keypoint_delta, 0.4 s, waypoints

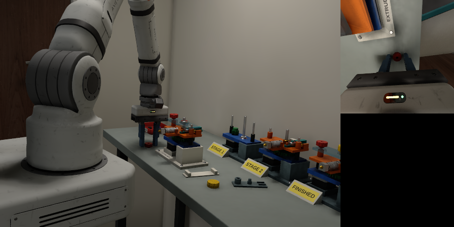R -54 332 1145, 0 100 -1, -91 -1 -42, 36. Base. Camera 349, 1 20 98, 100 -5 0

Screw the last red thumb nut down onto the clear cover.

R500500500468500484532500515
